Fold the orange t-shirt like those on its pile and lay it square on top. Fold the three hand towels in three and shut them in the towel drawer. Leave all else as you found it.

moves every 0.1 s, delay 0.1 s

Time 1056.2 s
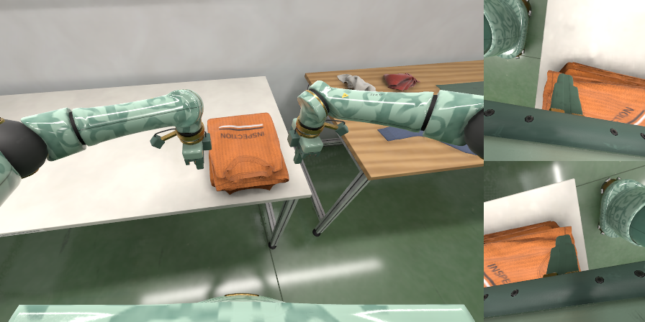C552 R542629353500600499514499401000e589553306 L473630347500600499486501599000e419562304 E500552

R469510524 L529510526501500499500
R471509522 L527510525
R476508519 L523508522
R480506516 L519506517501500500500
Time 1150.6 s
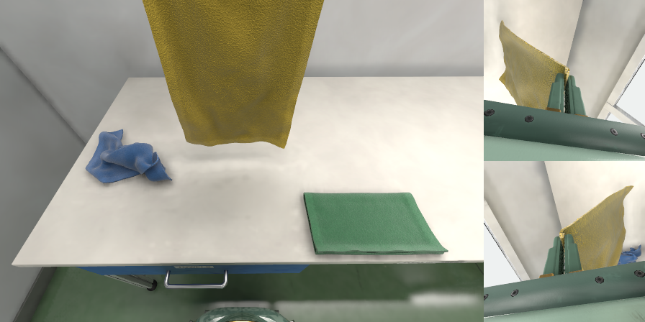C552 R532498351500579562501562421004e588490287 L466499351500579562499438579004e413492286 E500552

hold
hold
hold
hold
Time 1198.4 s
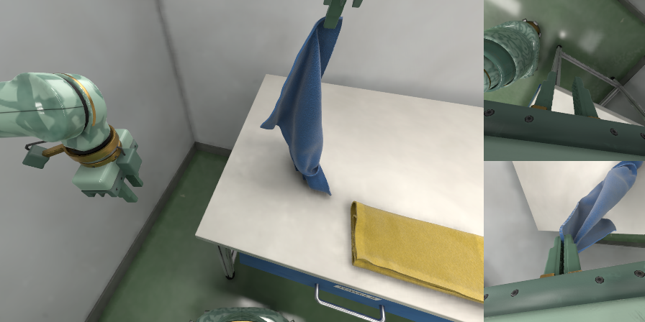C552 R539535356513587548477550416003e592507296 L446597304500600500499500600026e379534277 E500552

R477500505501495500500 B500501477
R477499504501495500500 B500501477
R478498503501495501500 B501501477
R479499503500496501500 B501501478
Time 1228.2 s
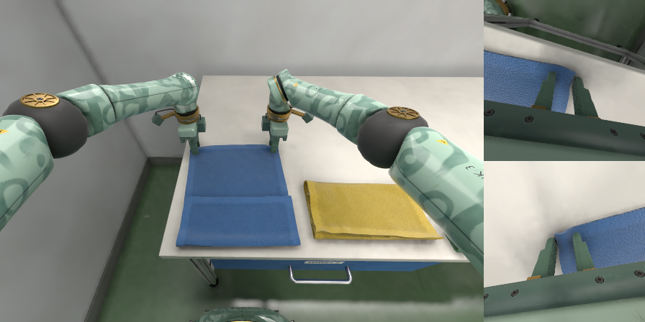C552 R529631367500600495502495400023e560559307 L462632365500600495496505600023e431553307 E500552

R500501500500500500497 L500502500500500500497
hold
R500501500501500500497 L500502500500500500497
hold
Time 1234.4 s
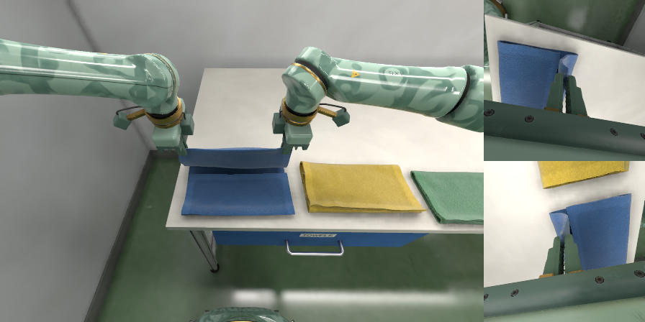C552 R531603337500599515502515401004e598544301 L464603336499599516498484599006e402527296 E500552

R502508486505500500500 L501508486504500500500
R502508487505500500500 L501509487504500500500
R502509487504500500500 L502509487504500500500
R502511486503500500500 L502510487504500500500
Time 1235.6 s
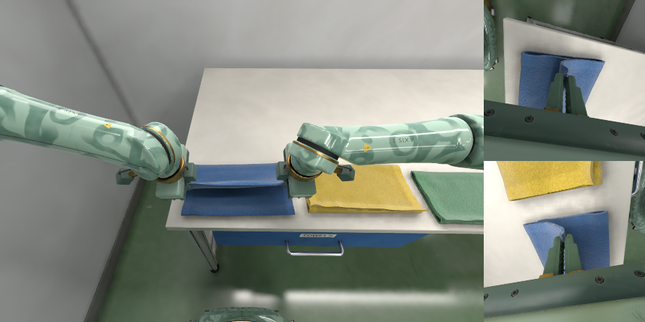C552 R532617321499595530502530405004e604554296 L465618319499595530498470595006e401535296 E500552

R501510489 L501510489502500500500
R501506493501500500500 L501506492
R500502497 L500502497
R500500499
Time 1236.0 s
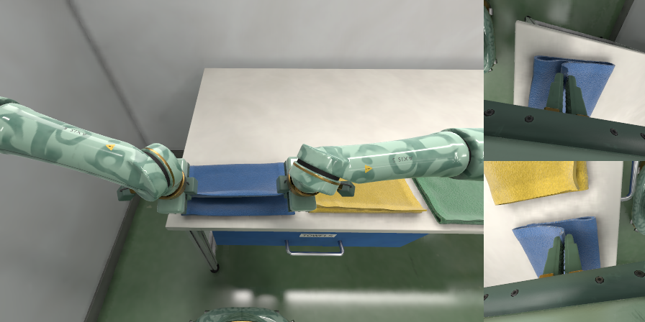C552 R533621317499595532502533405004e604556296 L466621316499595532498468595006e401538297 E500552

hold
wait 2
R500503496 L500504496
R501508493 L500508493
R501510491499500500500 L500510491499500500500
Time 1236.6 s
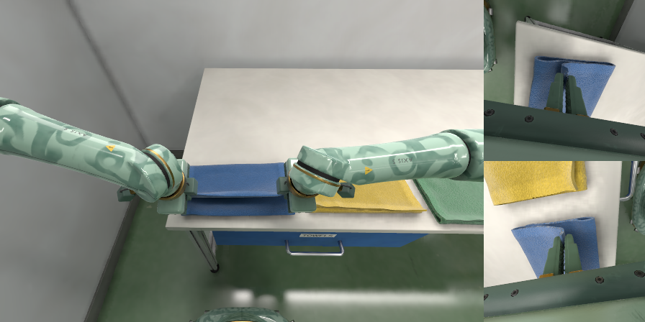C552 R533622316499595532502532405004e604557295 L466623315499595532498468595006e401539297 E500552

R501509491 L500509491
R500505494 L500505494
hold
hold
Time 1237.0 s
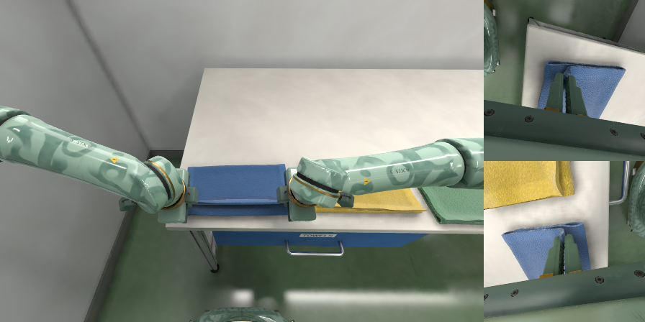C552 R533625314499595531502531405004e604559295 L466626312499595531498468595006e402541297 E500552

hold
hold
hold
L500500500
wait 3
R500500499500500500522 L500500500500500500520
hold
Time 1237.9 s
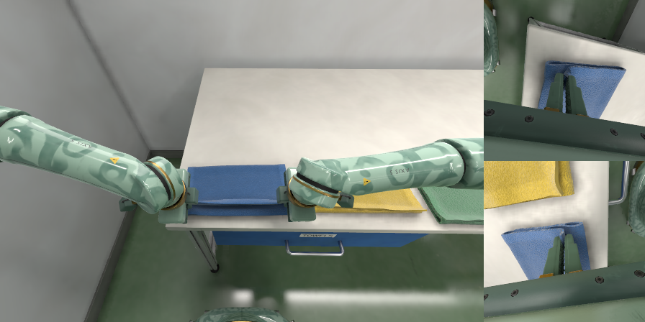C552 R533625313499595531502531405025e604559295 L466626312499595531498469595008e402541297 E500552

hold
hold
R500499500
hold
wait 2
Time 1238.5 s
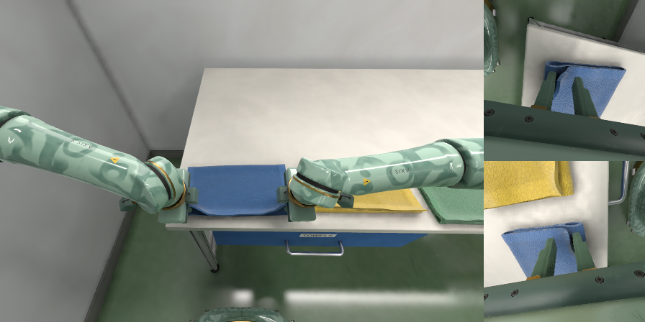C552 R533625313499595531502531405026e604559295 L466626312499595531498469595026e402541297 E500552

R501500494497500500500 L500500494497500500500
R501500488494500500500 L500500488494500500500
R500500486493500500500 L500500486493500500500
R500501486493500499500e498498502 L500500486493500500500
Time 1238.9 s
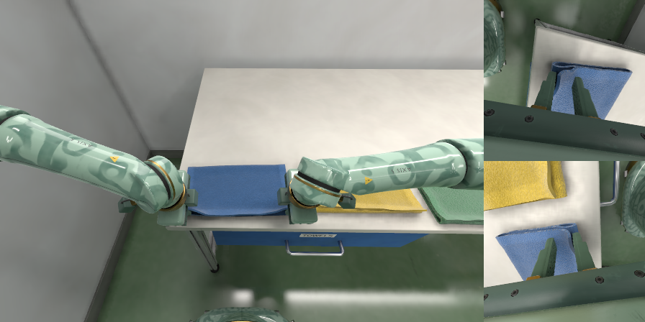C552 R533625310499597525502525403026e604559294 L466626308499597525498475597026e402541297 E500552

R500501486493500499500 L500500486493500500500
R500500486493500500500 L500500486492500500500
R500498486492500500500 L500499486492500500500
R501496486492500500500 L500497486492500500500
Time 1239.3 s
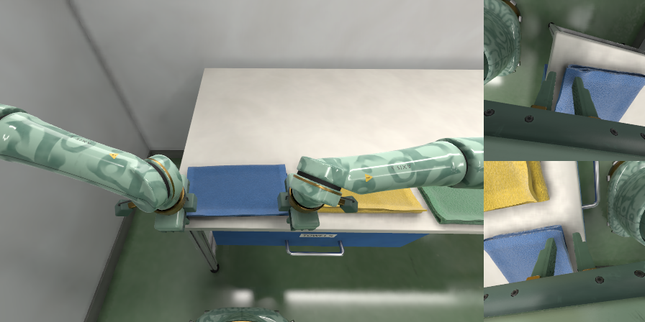C552 R533625304500599514502514401026e604559295 L466626303500599514498486599026e401540297 E500552

R500495487492500500500 L499496487492500500500
R500496488492500500500 L500495488492500500500
R500498492 L500497492495500500500
R500499497498500500500
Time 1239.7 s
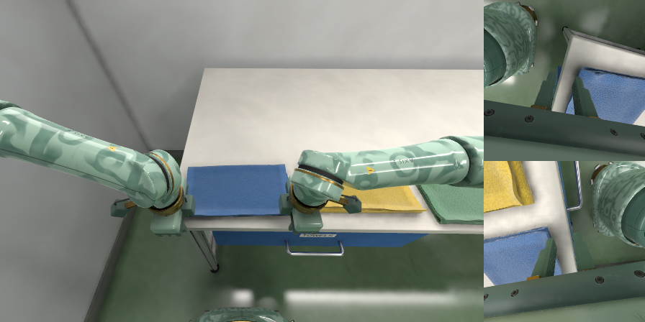C552 R533624299500600504502504400026e605559294 L466624298500600504498496600026e401538297 E500552

hold
hold
R500490498499500500500 L500490498499500500500
R500480497498500500500 L500480496498500500500
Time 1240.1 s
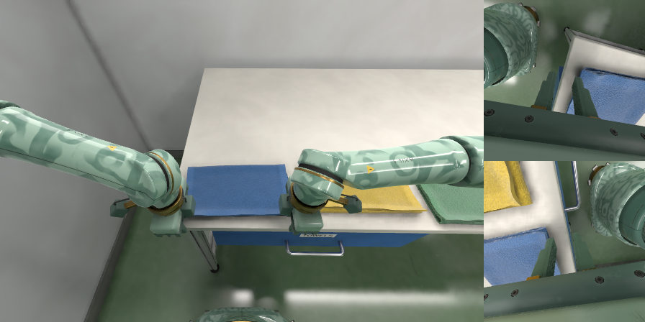C552 R533622299500600503502503400026e605558294 L466623298500600503498497600026e401537296 E500552

R500476496498500500500 L500476496498500500500
R501477497498500500500 L498477497498500500500
R508477502 L492477502
R514477506 L486477505
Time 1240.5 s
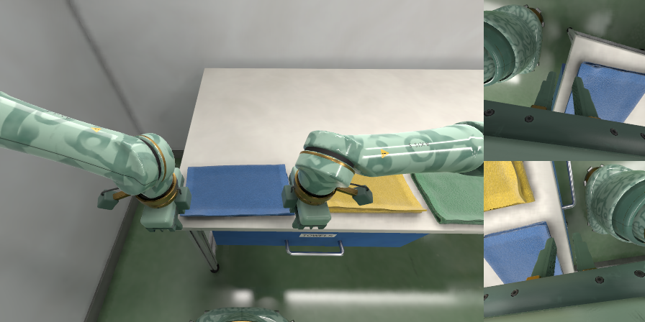C552 R534612298500600501502501400026e607552295 L465613297500600501498499600026e398530294 E500552

R517476507 L483476506
R518476507 L482476507
R518477508 L482477508
R517478508 L484479507499500501500
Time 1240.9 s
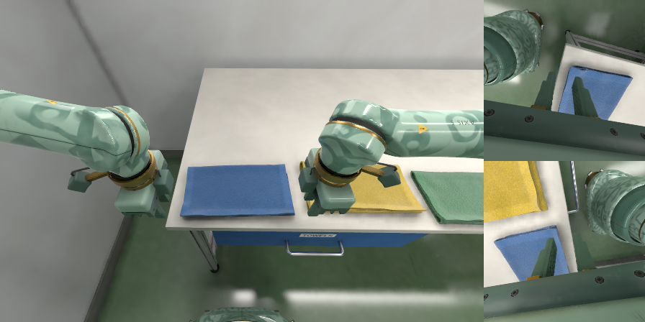C552 R542602302499600501502501400026e613546290 L457603300501600501498499600026e390524287 E500552

R511486505 L490486504
R504495501
hold
L499500500
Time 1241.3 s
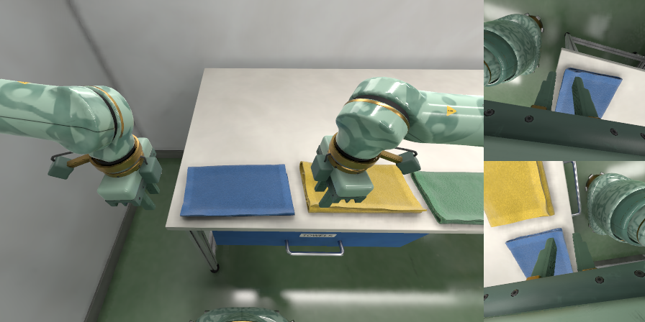C552 R545599303500600501502501400026e616543289 L455599301500600500497500600026e388522284 E500552

hold
B499498500
B497494500
B495489500
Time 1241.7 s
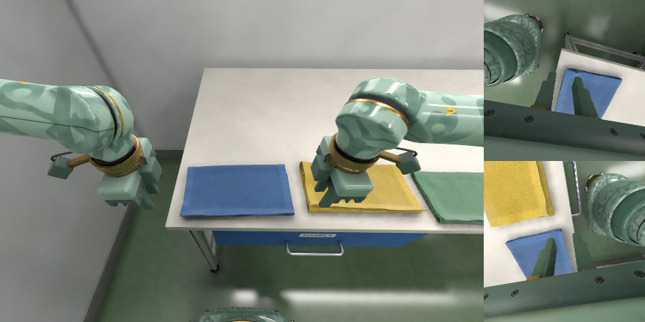C552 R545599303500600501502501400026e616543289 L455600301500600500497500600026e388522284 E500552

B493485500
B491481499
B488477499
B486472500
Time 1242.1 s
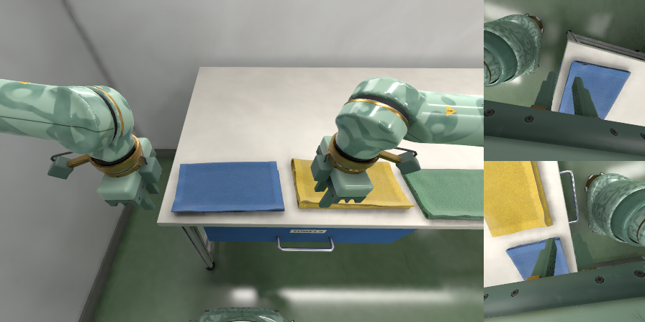C552 R545599303500600501502501400026e616543288 L455600301500600500497500600026e388522284 E500552

B485469500
B483465499
B482463499
B480459500
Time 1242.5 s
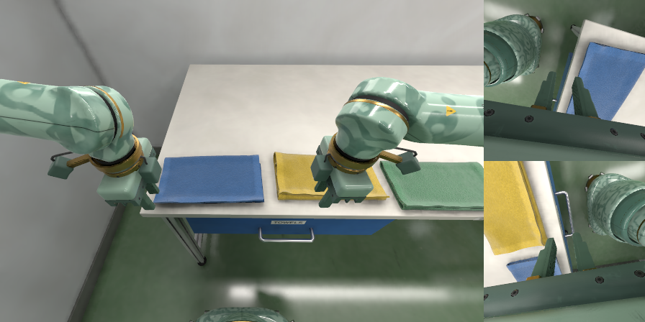C552 R545599303500600501502501400026e616543289 L454600301500600500497500600026e388522284 E500552

B478456499
B478455499
B477452499
B476450499
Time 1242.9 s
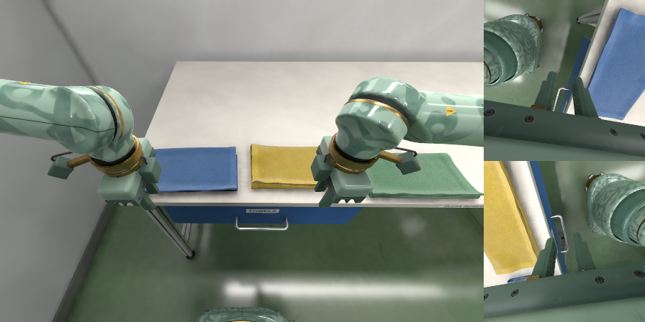C552 R545599303500600501502501400026e616543289 L455600301500600500497500600026e388522284 E500552

B475450499
B475450499
B475449499
B475449500
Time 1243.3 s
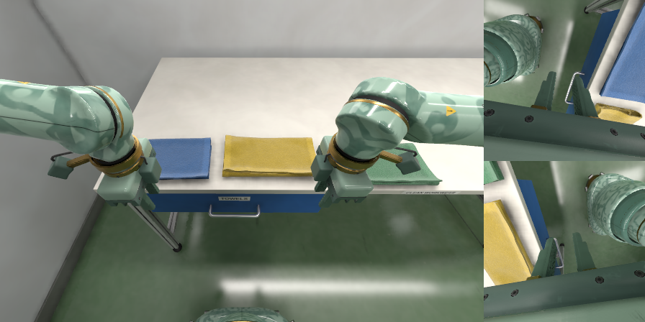C552 R545599303500600501502501400026e616543289 L455600301500600500497500600026e388522284 E500552

B476450499
B476451499
B476451499
B477453499
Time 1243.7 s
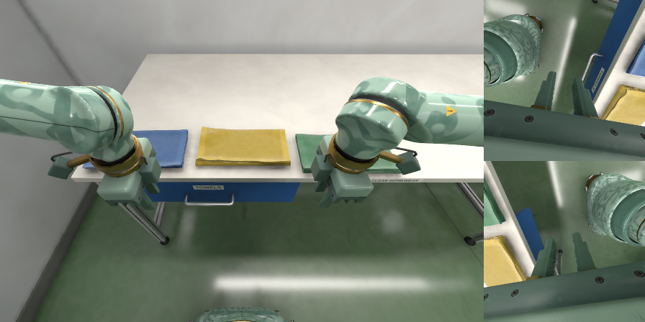C552 R545599303500600501502501400026e616543289 L455600301500600500497500600026e388522284 E500552

B478456499
B480458500
B481461500
B482463499
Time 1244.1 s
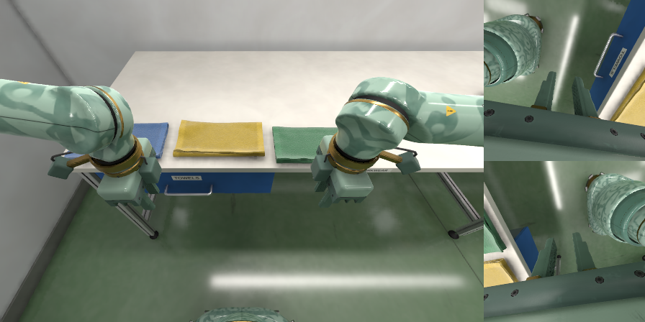C552 R545599303500600501502501400026e616543289 L455600301500600500497500600026e388522284 E500552

B484467499
B486471500
B487474500
B490479499
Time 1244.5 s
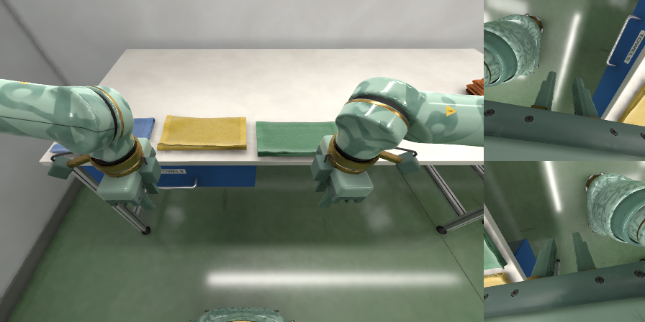C552 R545599303500600501502501400026e616543289 L454600301500600500497500600026e388522284 E500552

B492483499
B494487500
B496492500
hold
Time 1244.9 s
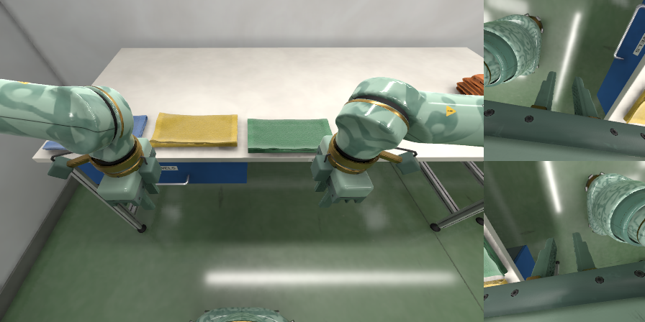C552 R544599303500600501502501400026e615543289 L454599301500600500497500600026e388522284 E500552

hold
hold
hold
hold
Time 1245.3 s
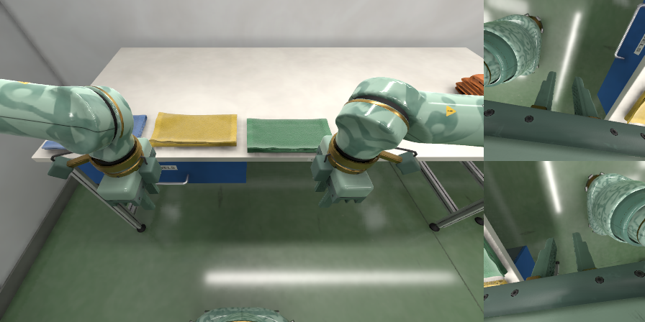C552 R545599303500600501502501400026e616543289 L454600301500600500497500600026e388522284 E500552

L494510508506500500506
L488521517511501500500
L486526520513501500500
L486526521514500499500
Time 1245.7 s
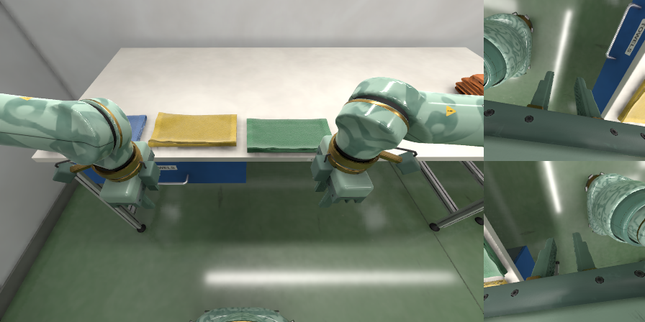C552 R545599303500600501502501400026e616543289 L451607307500599512498488599032e385528282 E500552

L487525521514500499500
L487525521514501500500
L486525521514501500500
L486525520514501500500
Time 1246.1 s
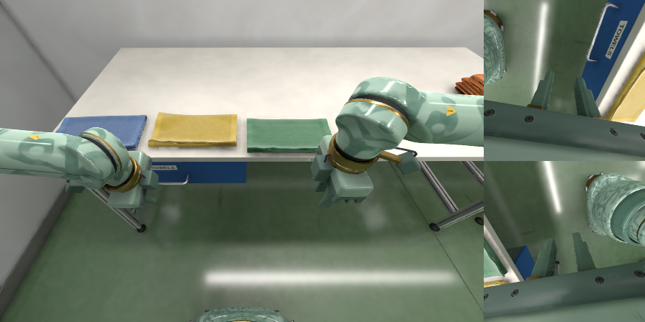C552 R545599303500600501502501400026e616543289 L445618316500595531500469595032e381537279 E500552

L486525520514500499500
L486525521514500499500
L489526521512500500500
L492527520510500500500
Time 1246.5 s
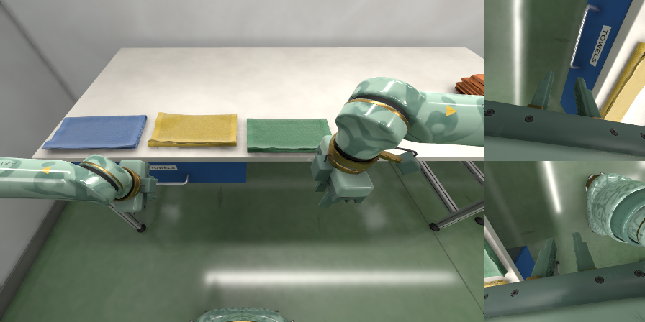C552 R545599303500600501502501400026e616543289 L439629325500588548500452588032e379546276 E500552

L493528520509500499500
L493529520509500499500e506518504
L493529520509500500500
L494528521509500500500
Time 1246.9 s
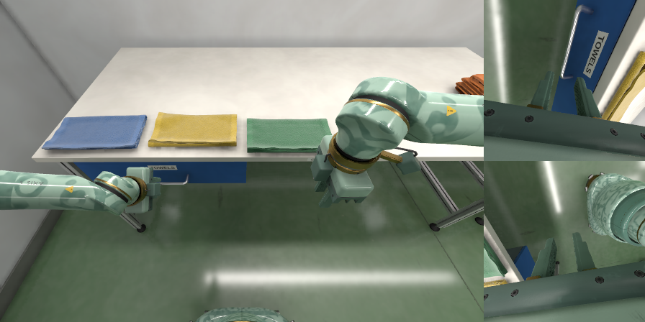C552 R545598303500600501502501400026e616543289 L436641333500581558500442581032e382554278 E500552

L494527520509500499500
L494526518508500499500
L496517511505500500500
hold
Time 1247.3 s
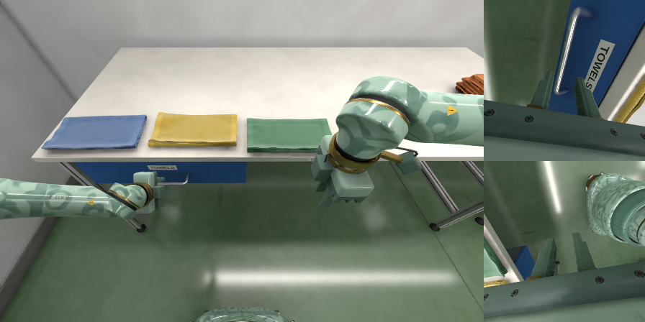C552 R545598303500600501502501400026e616543289 L433651340500575566500434575032e385562279 E500552

hold
hold
L500505504500500500496
L500511509
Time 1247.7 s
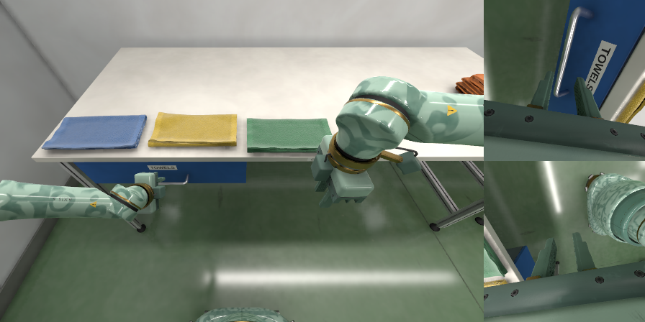C552 R545598303500600501502501400026e616543289 L433652341500574567500433574028e386563279 E500552

L500515513
L500516514
L501516514
L500516514e514508509
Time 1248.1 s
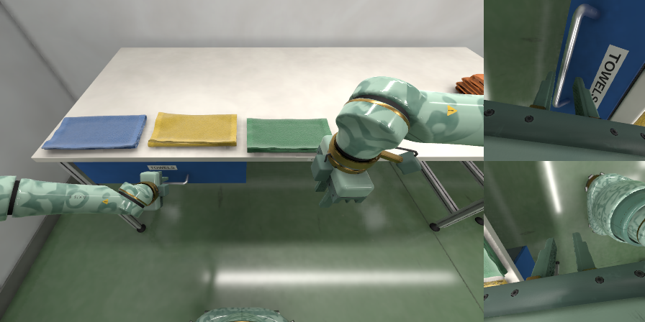C552 R545598303500600501502501400026e616543289 L433659347500574567500433574028e390567282 E500552

L500515513e513507508
L500512510e511507505
L501507505e506505502
Le502501501
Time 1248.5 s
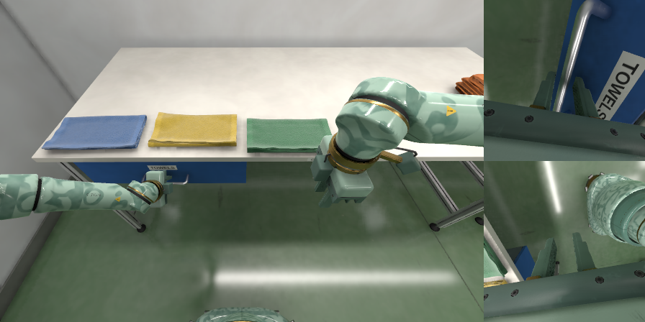C552 R545599303500600501502501400026e616543289 L433664352500574567501433574028e395570285 E500552

hold
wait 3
L500499500500500500472
hold
hold
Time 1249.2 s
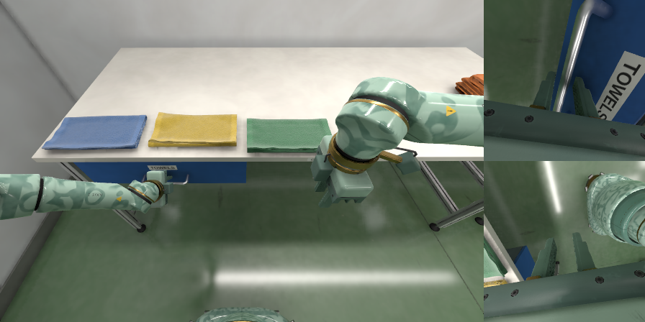C552 R545599303500600501502501400026e616543289 L433665351500575567500433575012e395570285 E500552

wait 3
L500499496
L500498491
L500498485
L500498481
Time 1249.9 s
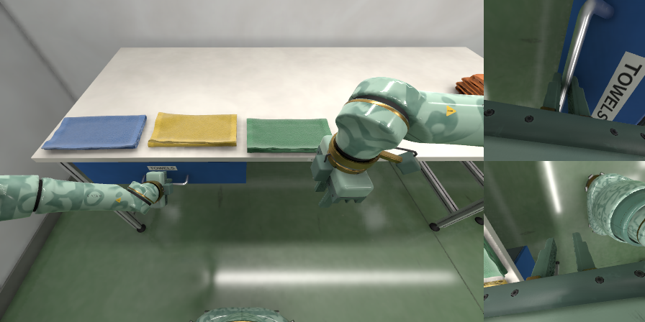C552 R545599303500600500502500400026e616543288 L433664349500574567500433574012e394570283 E500552

L500498478
L499498479
L499498480
L499498479
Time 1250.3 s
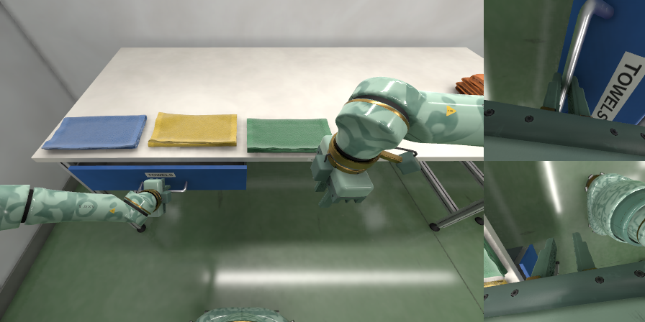C552 R545599303500600501502501400026e616543289 L433665342500574567500433574012e390571279 E500552

L499498477e491499491
L499498476e492499491
L498498476e491499490
L498498474e491500489
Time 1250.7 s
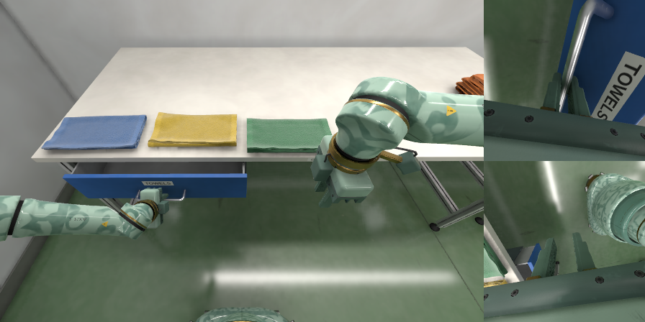C552 R545599303500600501502501400026e616543288 L433665332500574567500433574012e387572275 E500552

L498498475e491501489
L498498474e491501488
L497498475e492500488
L497498475500500500500e493500488
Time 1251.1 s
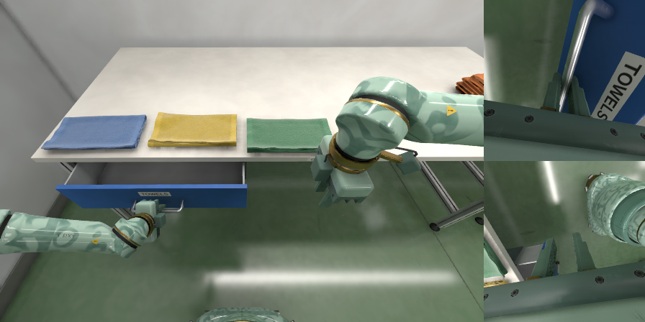C552 R545598303500600500502501400026e616543288 L433665322500574567500433574012e384572270 E500552

L497498475e493500489
L497498475
L497498477
L496498477500500500500
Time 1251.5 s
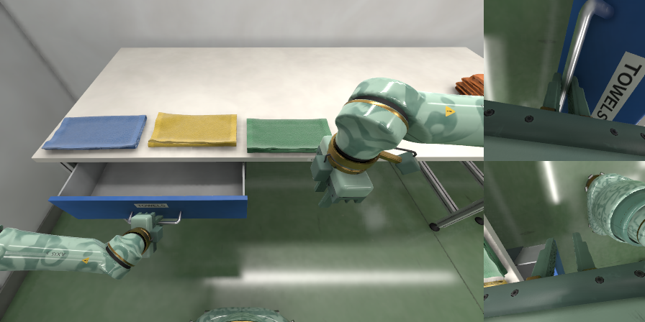C552 R545599303500600500502500400026e616543289 L434665312500574567500433574012e382574266 E500552

L496498478
L496498479
L496498481
L496498482
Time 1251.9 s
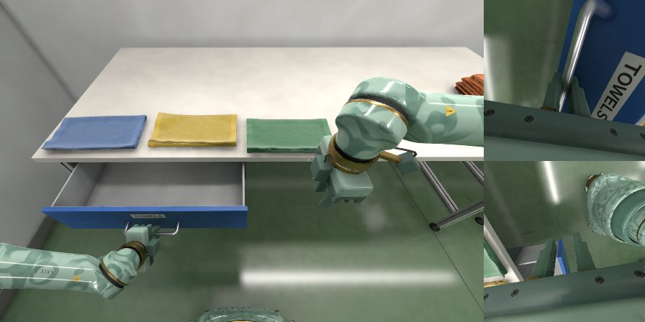C552 R545599303500600501502501400026e615543289 L434665304500574567500433574012e380575262 E500552

L496498484
L496498486e497498496
L496498491
hold
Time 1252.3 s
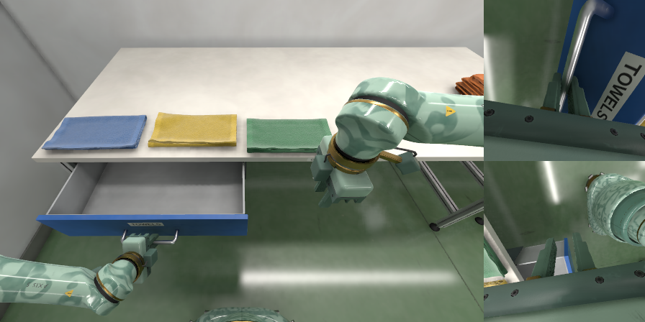C552 R545599303500600501502501400026e615543289 L434665299501574567500433574012e380575261 E500552

hold
L496498492
L496498486
L497498482
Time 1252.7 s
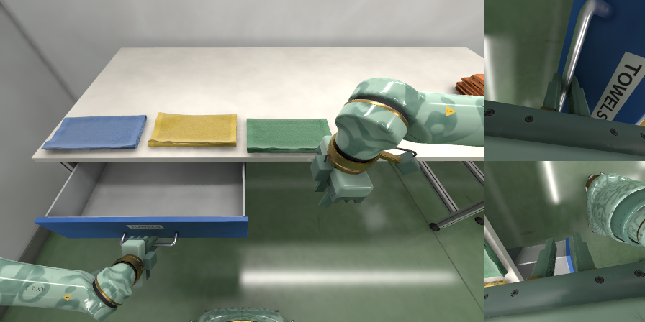C552 R545599303500600500502500400026e615543288 L434665296501574567500433574012e379576260 E500552

L498498483
L498498484
L499498484
L499498484
